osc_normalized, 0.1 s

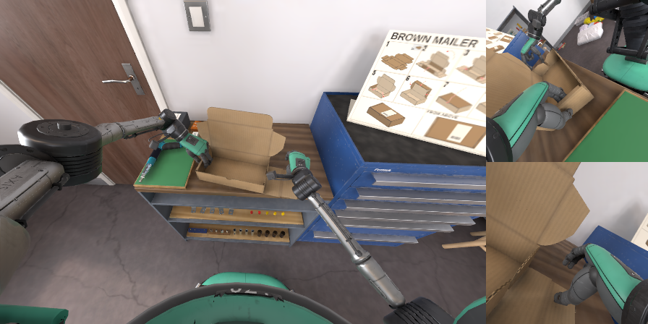R 554 -159 822, 47 3 -88, 87 -16 46, 57, tips 12 2 124, 23 74 125, 6 75 126, -10 40 66, -21 39 60. L 552 208 815, 3 -6 -100, 30 95 -5, 3, tips 17 -47 121, 23 -66 125, 7 -65 124, -10 -44 56, -22 -41 51. Base. Head 3 45. Camera 111 4 1349, 65 4 -76, 5 -100 0

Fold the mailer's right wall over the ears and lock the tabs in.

[0.066, -0.022, -0.024, 0.011, 0.007, 0.011, 0.12, 0.006, 0.010, 0.001, 0.000, 0.000, 0.000, 0.000, 0.000, 0.000, 0.000, 0.000, 0.000, 0.000, 0.000, 0.000, 0.002, 0.000, 0.001, 0.000, -0.005, -0.002, 1.00, 0.000, 0.000, 0.000, 0.000, 0.000, 0.000, 0.000, 0.000, 0.000, 0.000, 0.000, 0.000, 0.000, 0.000, 0.000, 0.000, 0.000, 0.000, 0.000, 0.000]
